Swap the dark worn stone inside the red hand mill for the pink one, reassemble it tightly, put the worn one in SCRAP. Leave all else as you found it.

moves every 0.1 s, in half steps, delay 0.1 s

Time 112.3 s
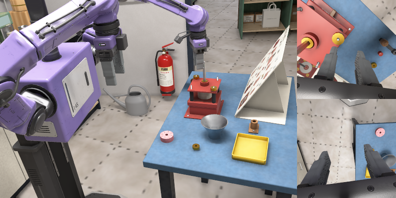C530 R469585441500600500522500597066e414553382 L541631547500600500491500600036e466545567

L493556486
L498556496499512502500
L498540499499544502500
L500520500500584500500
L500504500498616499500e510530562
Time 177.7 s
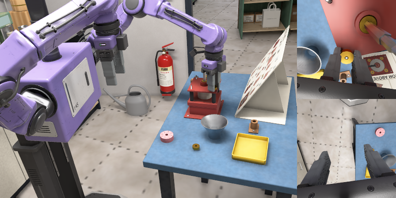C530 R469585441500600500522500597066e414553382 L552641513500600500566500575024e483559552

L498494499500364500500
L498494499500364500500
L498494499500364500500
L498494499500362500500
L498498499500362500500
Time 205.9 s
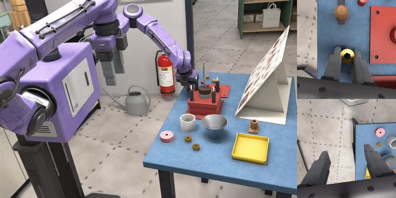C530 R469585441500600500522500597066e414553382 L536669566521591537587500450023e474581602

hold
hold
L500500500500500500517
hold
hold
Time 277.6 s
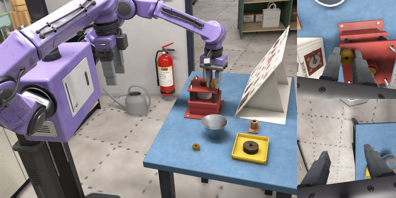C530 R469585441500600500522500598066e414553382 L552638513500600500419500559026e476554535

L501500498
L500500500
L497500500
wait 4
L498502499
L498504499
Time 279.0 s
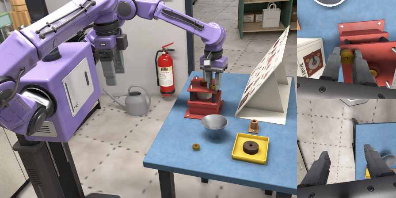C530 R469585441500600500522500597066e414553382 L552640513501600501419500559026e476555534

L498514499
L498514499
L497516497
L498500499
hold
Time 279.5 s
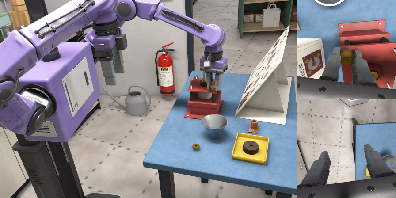C530 R469585441500600500522500598066e414553382 L552641513501600501419500559026e477555534

hold
hold
hold
hold
L497500497499546502500
L497500497499592502500
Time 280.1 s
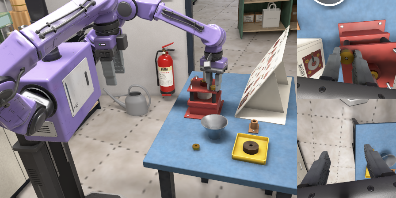C530 R469585441500600500522500597066e414553382 L552641513501600501419500559026e477555534

L497500497499628502500
L497500497499636502500
L497500497500638500500
L497500497500638500500
L497500497500640500500
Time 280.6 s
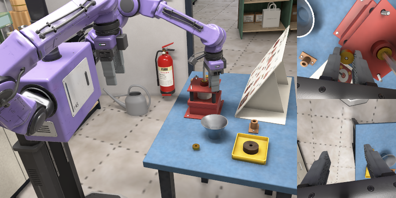C530 R469585441500600500522500597066e414553382 L552641513501600500499500600026e479555542

L497500497502640501500
L497500497502640501500
L497500497500638500500e520524550
L497500497500638500500
L497500497500638500500
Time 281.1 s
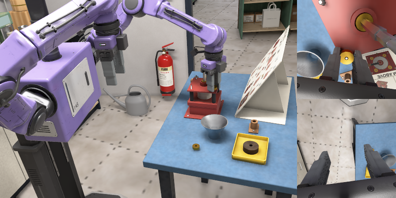C530 R469585441500600500522500597066e414553382 L552641513500600500585500552026e483558552

L497500497500640500500
L497500497500640500500
L497500497500640500500
L498500499499638502500e518536537
L498500499499638502500
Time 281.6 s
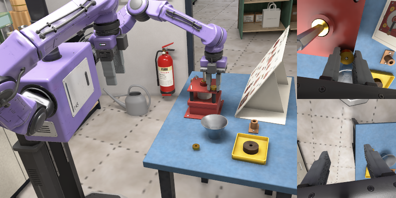C530 R469585441500600500522500597066e414553382 L552641513500600500588500453026e486564560

L498500499499638502500
L498500499500638500500
L498500499500638500500
L498500499500638500500e512536523
L498500499500640500500
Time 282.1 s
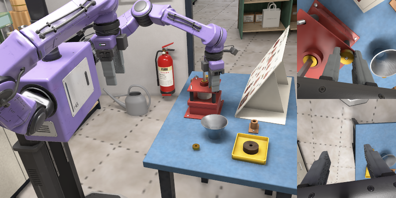C530 R469585441500600500522500597066e414553382 L552641513500600500506500400026e489571566

L498500499500640500500
L498500499500640500500
L498500499500638500500e510538516
L498500499500630500500
L498500499500592500500
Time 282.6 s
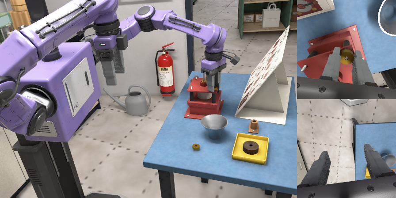C530 R469585441500600500522500597066e414553382 L552641513500600500417500444026e491578570

L498500499500548500500
L498500499500516500500
hold
hold
L498500499500456500510
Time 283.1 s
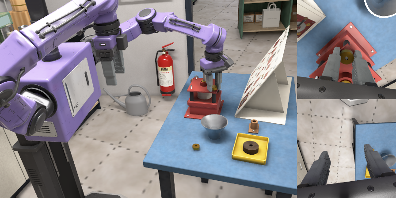C530 R469585441500600500522500597066e414553382 L552641513500600500404500472026e492581571

L498500499500408500500
L498500499500372500500e494472489
L499498502500364500500
L499498502500364500500
L500500503500364500500
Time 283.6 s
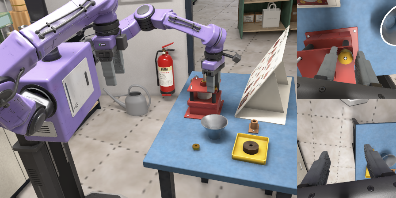C530 R469585441500600500522500597066e414553382 L552641512499600500447500415036e491577570

L500498500500362500500
L501498498500362500500e490470481
L501498498500362500500
L500500500500364500500
L499500502500364500500
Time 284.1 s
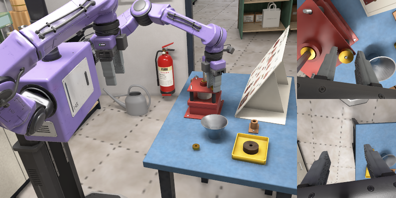C530 R469585441500600500522500597066e414553382 L552641513500600500546500411036e489570566

L500500500500364500500
L500498500500362500500e487472470
L500500500500362500500
L500500500500362500500
L500500500500364500500
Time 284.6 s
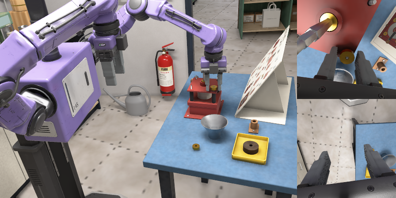C530 R469585441500600500522500597066e414553382 L552641513500600499600500494036e486563559

L500500500500364500500
L498500499499364502500
L500500500499364502500
L500500500500364500500e486484458
L500498500500364500500
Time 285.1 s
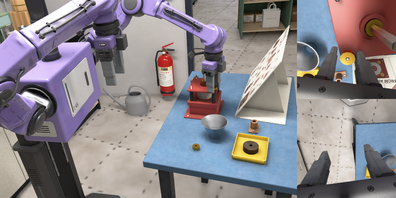C530 R469585441500600500522500597066e414553382 L552641513500600499556500583036e482557550

L499500502500362500500
L499500502500362500500
L500500500500362500500
L500498500500364500500
L500500500500372500500
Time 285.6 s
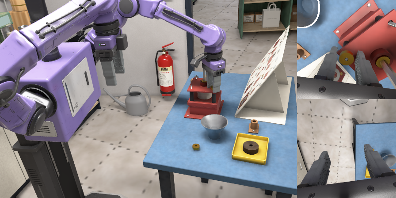C530 R469585441500600500522500597066e414553382 L552641513501600500457500590036e478555540

L500500500500410500500
L500500500500452500500
hold
hold
hold
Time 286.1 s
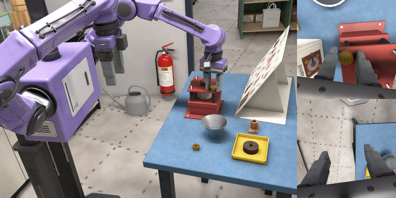C530 R469585441500600500522500597066e414553382 L552641513501600500419500558036e477555534

L500500500500548500464
L500500500500594500500
L500500500500628500500
L500500500500636500500
L500500500500636500500
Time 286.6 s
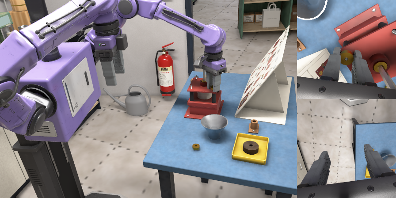C530 R469585441500600500522500597066e414553382 L552641513501600500459500591025e478555538

L500500500499636502500e519510554
L498500499499638502500
L500500497500638500500
L500500497500638500500
L500500497500636500500
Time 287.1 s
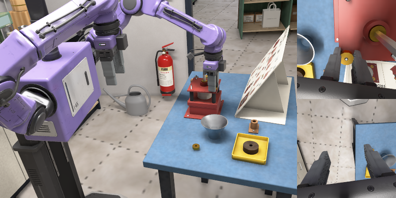C530 R469585441500600500522500598066e414553382 L552641513501600500558500582024e481556548

L500500497500636500500e519528545
L498500496500638500500
L498500496500638500500
L498500496500638500500
L498500496499636502500
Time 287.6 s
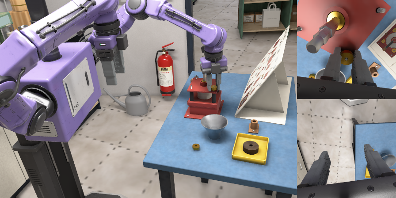C530 R469585441500600500522500598066e414553382 L552641513500600500600500492024e485562558

L497500497500638500500
L495500496500638500500e516534533
L495500496500638500500
L495500496499636502500
L495500496499636502500
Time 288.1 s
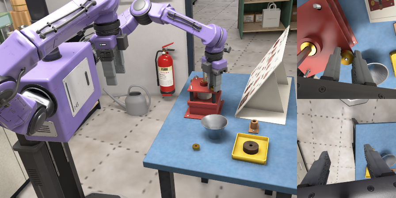C530 R470585441500600500522500597066e414553382 L552641513500600500544500410024e488569565

L494500498502638501500
L496500499500638500500e511536520
L496500499502638501500
L496500499502638501500
L496500499502638501500
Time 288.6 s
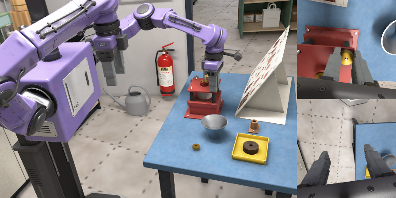C530 R469585441500600500522500597066e414553382 L552641513500600500446500416024e491576569

L497500500500630500500e508534515
L496500502500592500500
hold
hold
hold
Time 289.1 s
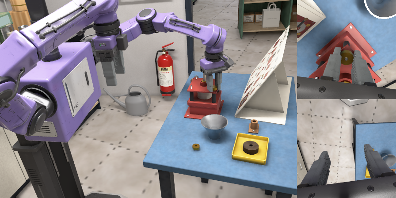C530 R469585440500600500522500597066e414553382 L552642512500600500404500472024e492582572

hold
L499498502500500500500
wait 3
L497500503500452500512
L497500503500406500500
L497500500502372501500
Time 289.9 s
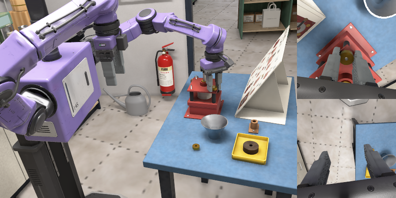C530 R469585441500600500522500597066e414553382 L552641513500600500405500468036e492581572

L498498499502364501500e493470483
L500498497500362500500
L500500500500362500500
L500500500500362500500
L500500500500364500500
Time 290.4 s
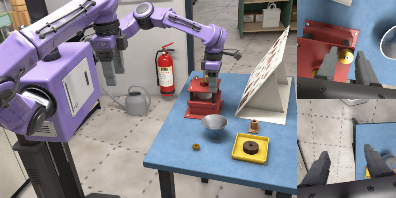C530 R469585441500600500522500598066e414553382 L552641513499600500476500403036e490574568

L500498500500364500500e489468480
L500500500500364500500
L500500500500362500500
L500500500500362500500
L500498500500364500500
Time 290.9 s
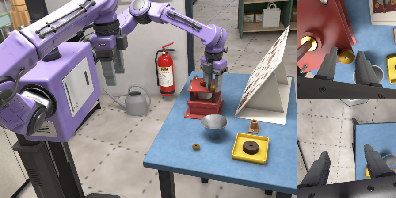C530 R469585441500600500522500597066e414553382 L552642513499600499571500429036e488567563

L498498499500364500500e485472468
L499500502502364501500
L499500502500362500500
L500500500500362500500
L500500500500364500500
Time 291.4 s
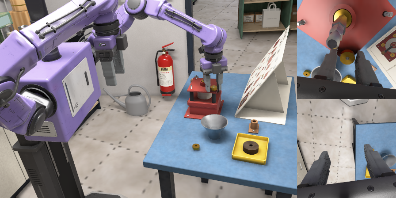C530 R469585441500600500522500597066e414553382 L552642513500600500599500514036e484560556

L500500500500364500500
L500500500500364500500e486486458
L500500500500362500500
L500500500500364500500
L500500500500364500500
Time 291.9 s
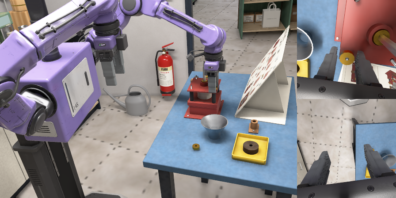C530 R469585441500600500522500597066e414553382 L552642513501600500528500596036e481556546

L500498500500364500500
L500498500500362500500
L500500500500370500500
L500500500500408500500
hold
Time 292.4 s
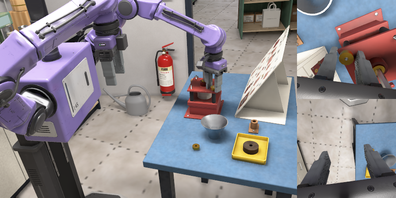C530 R469585441500600500522500597066e414553382 L552641513500600500433500574036e477555536

hold
L499500502
hold
L500500500500508500464
L500500500500546500500
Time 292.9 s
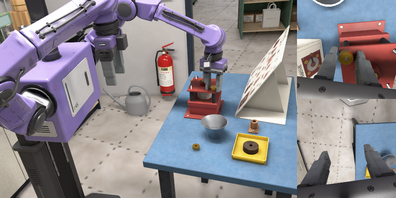C530 R469585441500600500522500597066e414553382 L552641513500600501419500559036e477555534

L500500500500590500500
L499500502500622500500
L500500500500634500500
L500500500499636502500
L500500500499638502500e519510557
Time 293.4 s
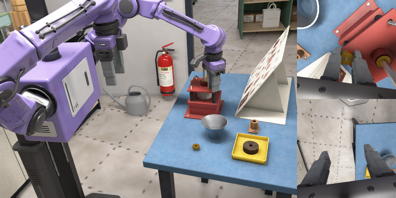C530 R469585441500600500522500597066e414553382 L552641513501600500479500598024e478555539

L498500499499638502500
L498500499499638502500
L498500499499638502500
L500500497499636502500
L500500497499636502500
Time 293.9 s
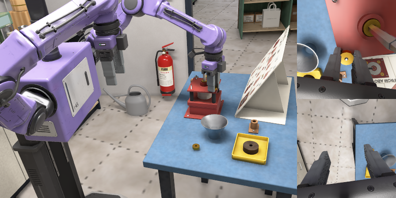C530 R469585441500600500522500598066e414553382 L552642513501600500573500568024e482558550

L500500497499636502500
L497500497499638502500
L497500497499638502500e519532543
L497500497499638502500
L497500497499636502500
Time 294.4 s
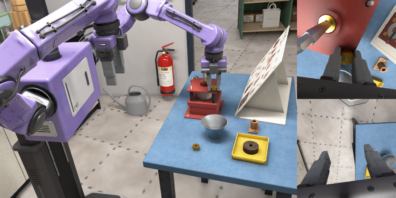C530 R469585441500600500522500598066e414553382 L552642513500600500596500472024e486563559

L497500497499636502500
L497500497500636500500
L497500497500638500500e515536526
L496500499500638500500
L496500499500638500500
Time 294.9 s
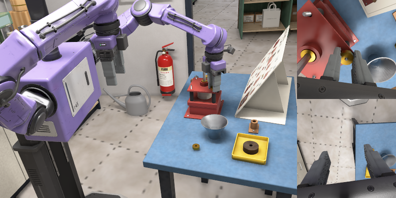C530 R469585441500600500522500597066e414553382 L552642513500600500525500403024e489570566

L496500499502638501500
L496500499502638501500e510536516
L496500499502636501500
L497500500502636501500
L496498502500630500500
